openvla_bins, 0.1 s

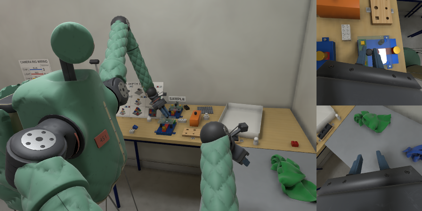R 305 199 783, 62 51 59, 52 29 -80, 41. L 66 69 1558, 59 81 -2, -54 37 -76, 18. Base. Camera 767, -9 -92 -39

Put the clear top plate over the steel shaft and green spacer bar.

128 128 128 128 128 128 95 129 128 129 128 128 128 1 128 128 128
